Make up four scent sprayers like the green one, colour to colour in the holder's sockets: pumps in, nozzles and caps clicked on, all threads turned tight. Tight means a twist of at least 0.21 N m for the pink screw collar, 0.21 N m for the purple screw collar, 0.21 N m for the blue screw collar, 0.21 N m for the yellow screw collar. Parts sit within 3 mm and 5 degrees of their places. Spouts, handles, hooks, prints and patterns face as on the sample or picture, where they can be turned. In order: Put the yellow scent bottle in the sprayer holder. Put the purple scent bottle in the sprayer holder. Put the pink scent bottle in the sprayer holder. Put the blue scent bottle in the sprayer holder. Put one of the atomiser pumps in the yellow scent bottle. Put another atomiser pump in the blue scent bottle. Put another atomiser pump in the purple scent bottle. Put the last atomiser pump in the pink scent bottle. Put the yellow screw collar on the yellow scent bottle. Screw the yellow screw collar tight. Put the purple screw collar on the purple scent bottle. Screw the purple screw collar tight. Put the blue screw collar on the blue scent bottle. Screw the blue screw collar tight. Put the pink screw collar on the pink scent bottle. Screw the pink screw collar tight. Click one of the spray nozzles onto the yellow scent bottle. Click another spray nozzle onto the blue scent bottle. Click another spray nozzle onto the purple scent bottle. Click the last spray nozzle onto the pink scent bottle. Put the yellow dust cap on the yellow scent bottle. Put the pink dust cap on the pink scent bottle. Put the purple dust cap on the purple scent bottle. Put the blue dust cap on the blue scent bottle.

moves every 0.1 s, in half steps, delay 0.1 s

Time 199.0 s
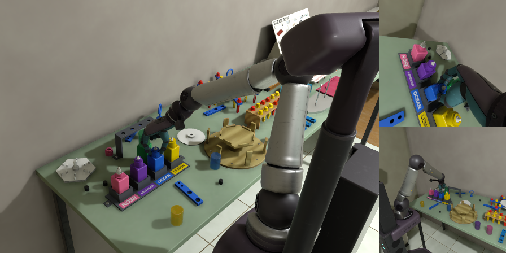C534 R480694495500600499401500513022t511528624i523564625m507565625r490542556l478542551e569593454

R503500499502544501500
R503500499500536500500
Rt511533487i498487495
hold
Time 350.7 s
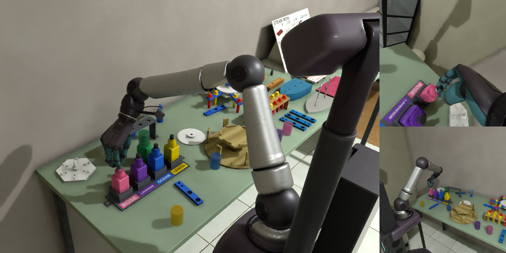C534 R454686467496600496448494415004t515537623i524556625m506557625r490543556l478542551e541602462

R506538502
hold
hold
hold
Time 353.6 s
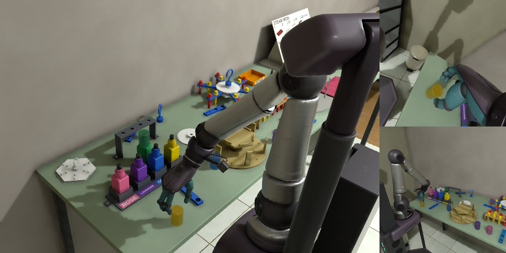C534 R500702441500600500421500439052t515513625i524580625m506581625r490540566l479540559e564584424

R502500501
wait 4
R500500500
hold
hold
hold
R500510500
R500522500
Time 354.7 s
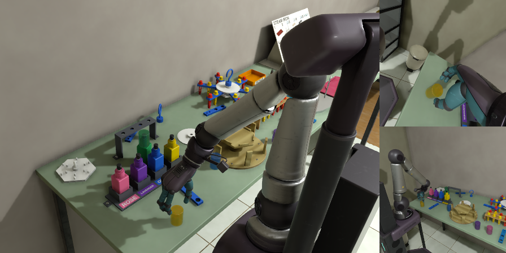C534 R500702441500600500421500439052t515513625i524580625m506581625r490540566l479540559e564584425

R500534500
R502540501
R502534501
R503526499
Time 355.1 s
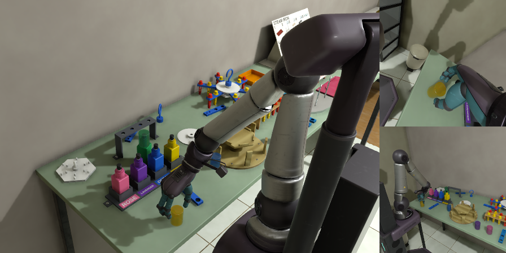C534 R500708441500600500421500439052t515513625i524580625m506581625r490540566l479540559e563585433

R503514499
hold
hold
hold
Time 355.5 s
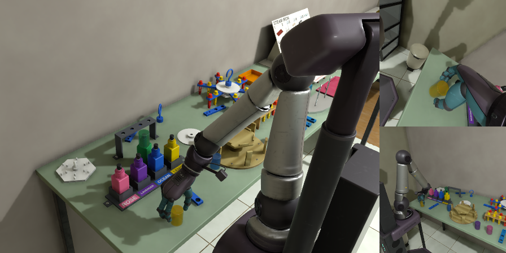C534 R500710441500600500421500439052t515513625i524580625m506581625r490540566l479540559e562586435

R500500500t500505500i500495500m500496500
hold
Ri500495500m500495500
Rt500504500i500495500m500496500
Rt500504500i500495500m500496500
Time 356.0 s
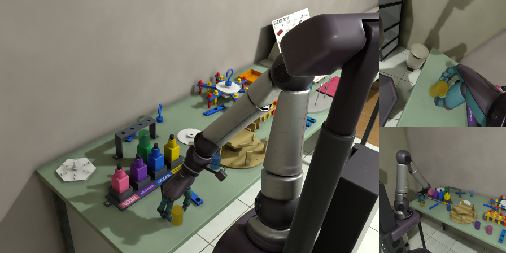C534 R500710441500600500421500439042t515518625i524574625m506576625r490540566l479540559e562586435

Rt500504500i500495500m500496500
Rt500504500i500495500m500496500
Rt500500499i500501500m500496501
Ri500501500m500496501
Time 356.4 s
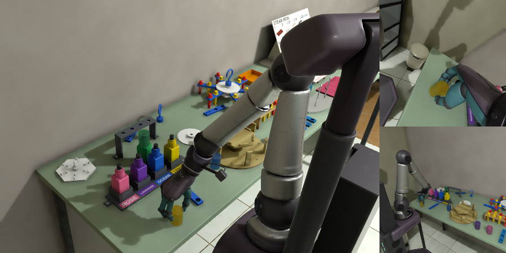C534 R500710441500600500421500439036t515520624i524571626m506571626r490540566l479540559e562586435

Rm500498500
Rt502517497i499491498m500494497r500501499l500500499
Rt503530492i498485496m499489495r500500497l500500497
R503498499t502522495i499489498m500492497
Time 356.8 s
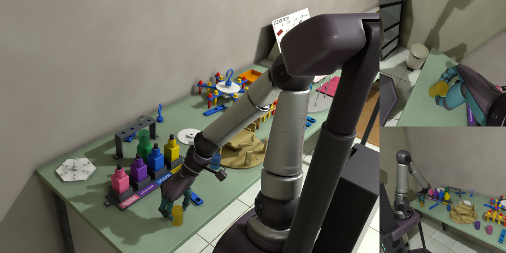C534 R500710441500600500421500439032t515522624i524570625m506569625r490540565l479540558e562586435

R503486499t502523494i499487497m500490497r500500497
R502470501t502527492i498485496m500488496r500500497l501501498
R501442503t502529491i498484496m499487495l501501498
R501416509500502500500t503530491i498483496m499486495r500500497l501501498
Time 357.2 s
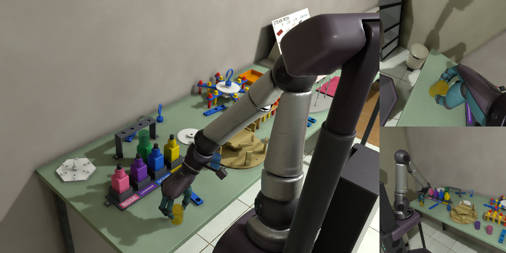C534 R500704441500600500421500439031t514523624i524570625m506569625r490540561l479541555e563585430

R499388519500506500500r500500497l500500498
R499368534498510499500t504532490i498482495m500486495l500500498
R496364557498516499500t504536487i497480494m500484494r500501497l500500498
R495370580498524499500t505539484i497479493m500482493l500501498
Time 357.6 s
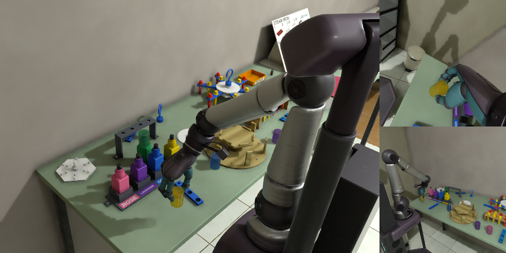C534 R499684447500600500417500444031t514523624i525570626m506569625r490540558l479541553e565583411

R492390609500532500500t505541483i496477492m499481492
R489414630500538500500r500501499l500501499
R487444646500544500500t506540483
R487468657500546500500
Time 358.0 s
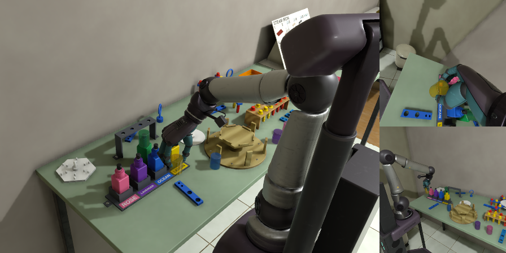C534 R497671468500600500407500463030t514524624i523570626m505568625r490541557l478542551e565583413

R485486661500548500500r499502499
R487496661500548500500
R486502652500546500500
R487506640502542501500
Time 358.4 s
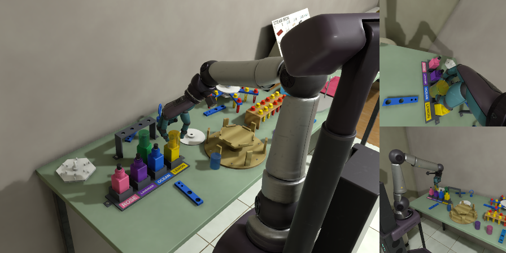C534 R495670491500600499401500486030t514524624i523570626m505568625r490543556l478542551e565585430

R488512616502536501500
R491516594502530501500
R495520563
R498522536502510501500
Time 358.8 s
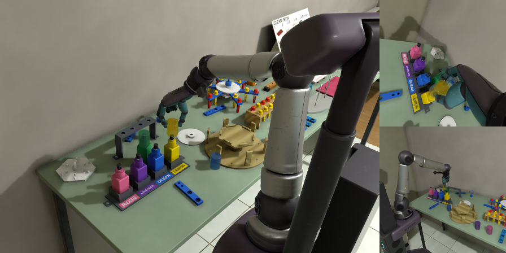C534 R493672508500600499400500504030t514524624i523570626m505568625r490543556l478542551e563587441

hold
hold
R500502500
hold
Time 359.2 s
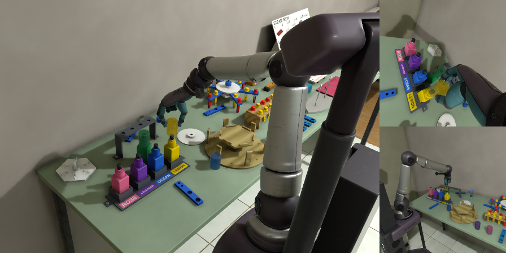C534 R493674510500600499400500505030t514524624i523570626m505568625r490543556l478542551e563588443

R501500498
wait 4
R502498496
hold
hold
R503504497497502501500t504540483m500482492
R504512500497502503500
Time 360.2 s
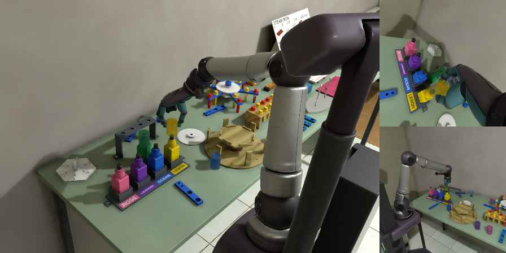C534 R493674509500600499400500505030t514524624i523570626m505568625r490543556l478542551e563588443

R506526500494500504500
R504538500
R504548500
R503552499
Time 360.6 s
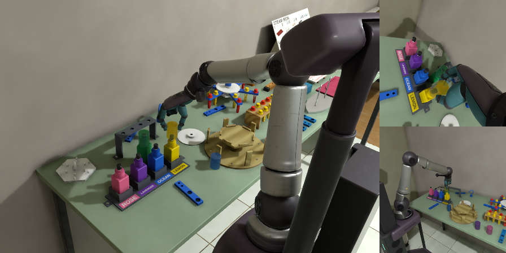C534 R493680509498600497400498505030t513524624i523570626m505568625r490543556l478542551e563589446

R503546499
R503538499
R503528499
R503524499
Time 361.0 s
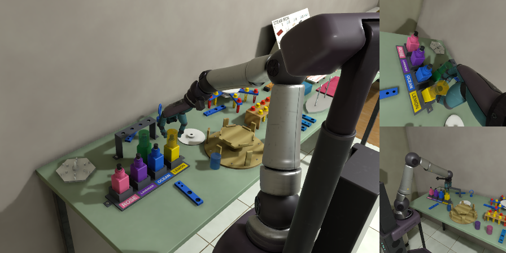C534 R493687510498600497400498505030t513524624i523570626m505568625r490543556l478542551e563591450

R503522497
R503520497
R504526495
R503528497
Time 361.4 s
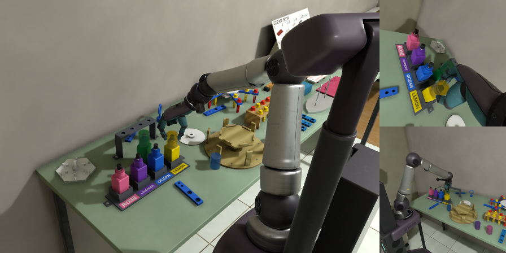C534 R493688510497600497400498505030t513524624i523570625m505568624r490543556l478542551e563591451

hold
hold
R506526496498500499500
hold
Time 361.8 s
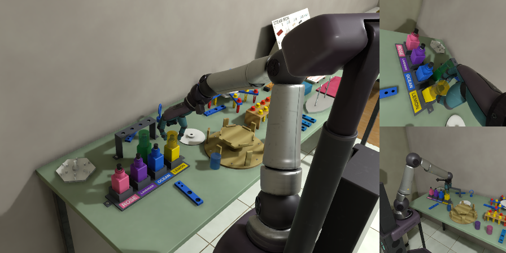C534 R493688510497600497400497506030t512523624i523569625m505568624r490543556l478542551e563591451

hold
hold
R503512497t503522494i499489497m500491497
R502500496t500499500i500499500m500499500
R502498496t500498500i500502500m500502500
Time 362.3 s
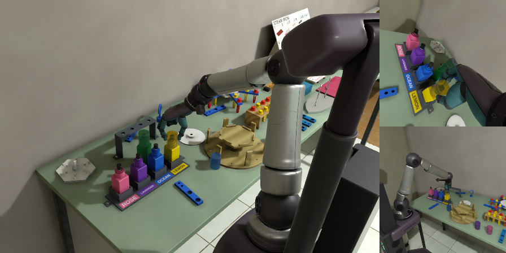C534 R493688510497600497400497506031t512524624i523570625m505569624r490543556l478542551e564591451

R502496496t500496500i500504500m500503500
R503484497500500500500t501490500i500510500m500511501r500499502l500499501
R504468500502502501500t502488500i500512500m501514501r501497503l500498505
R518448508502504501500t502493500i500506500m501510501r500498506l500499503
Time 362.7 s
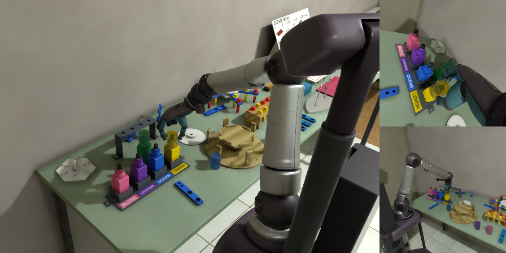C534 R494687509497600497400497506050t513514624i523579625m505579625r490542558l478541553e564591449

R541438517502508501500t502499500m501502500r500499504l501498504
R575448533502512501500r500500503l501498503
R605466550500516500500r500500502
R630484563501520498500r500500502l500500502
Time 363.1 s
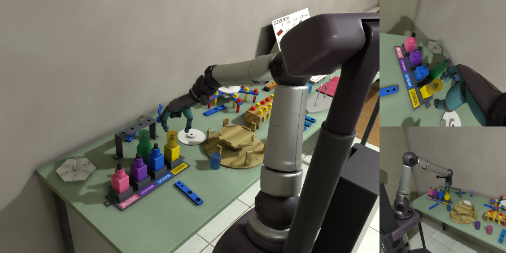C534 R501679513497600498401497510054t514513624i523581625m506581625r490540562l479539557e566589444

R643494568501522498500r500500502
R648498570501524498500r500500502l500500502
R650498571501524498500r500500502l501500502
R650498571501524498500r500500502
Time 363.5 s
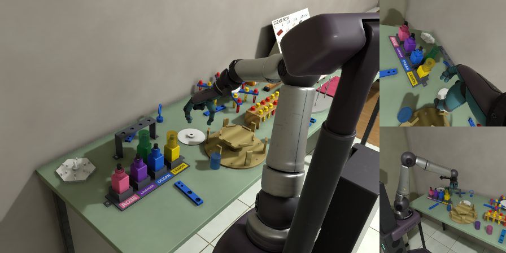C534 R523678524497600499403498523053t515513624i523581625m506581625r490540564l478539559e571589445

R650498571501524498500
R651500569501524498500
R650500571501524498500
R651502569501524498500
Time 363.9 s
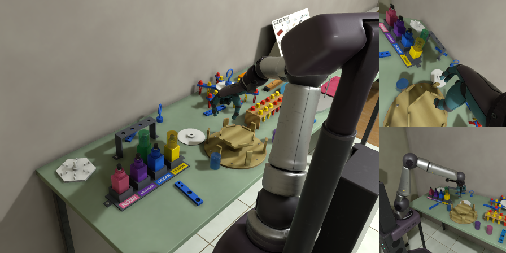C534 R547677536498600499407498536053t515513624i523581625m506581625r490540566l479539560e577592450

R650504571501524498500
R650506571501524498500
R650510571501524498500
R648516570501524498500
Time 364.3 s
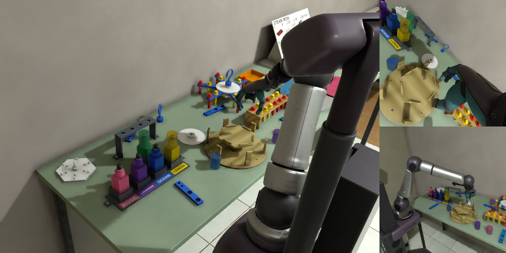C534 R572678548498600499412499548053t515513624i523581625m506581625r490540566l479539560e584598458

R647522568501524498500
R645532567501524498500
R642544565501524498500
R627558559501522498500
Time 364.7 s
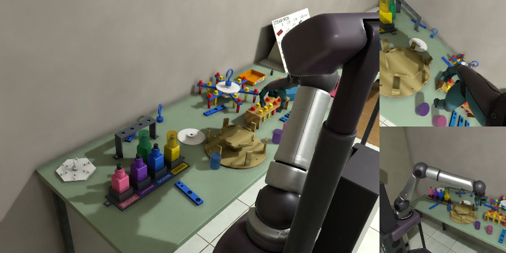C534 R599683561499600499420499560053t515513624i523581625m506581625r490540566l479539560e593608468

R609570552501518498500
R580576537501514498500
R553578524
R530566512
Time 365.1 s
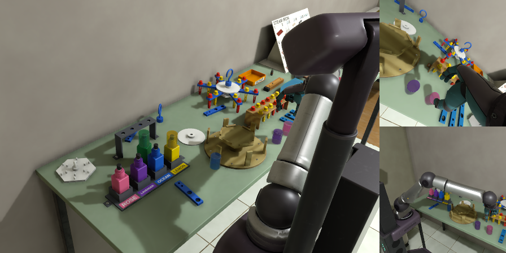C534 R613693568499600499426500567053t515513624i523581625m506581625r490540566l479539560e601620476

R514550504501502498500
R503528499
hold
hold
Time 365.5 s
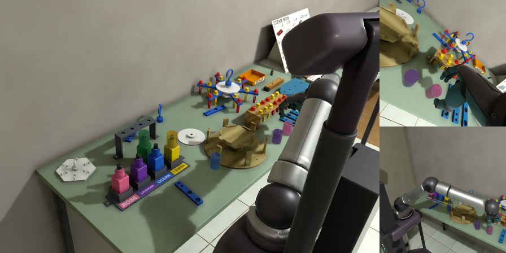C534 R615702569500600499427501568053t515513624i523581625m506581625r490540566l479539560e602623477

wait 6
R498498499
hold
hold
R499510497
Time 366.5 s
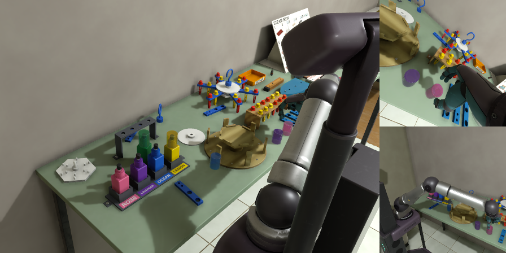C534 R615702569500600499427501568053t515513624i523581625m506581625r490540566l479539560e602623477

R499520497502500501500
R499534497
R501540498
R499536497
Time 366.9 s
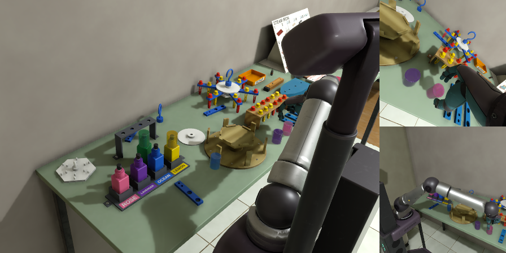C534 R615706569500600500427500568053t515513624i523581625m506581625r490540566l479539560e603625478

R499528497
hold
hold
hold
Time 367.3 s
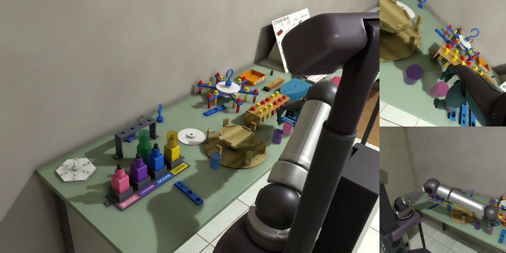C534 R615710569500600500427500568053t515513624i523581625m506581625r490540566l479539560e603626478

hold
Rt500505500i500495500m501495500
hold
Rt500505500i500495500
Rt500504500i500495500m500495500
